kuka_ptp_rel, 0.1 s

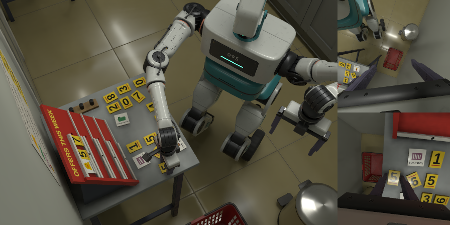R joints 98 -1 -102 46 -76 87 77, 578 -13 13, -1 0 -100, -52 -85 1, 48. L joints -12 136 38 87 -44 107 -155, 376 339 311, 0 0 -100, 0 100 0, 128. Torso joints 222. Camera 1073 293 1464, -42 -26 -87, -56 83 2

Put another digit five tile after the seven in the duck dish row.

; hold
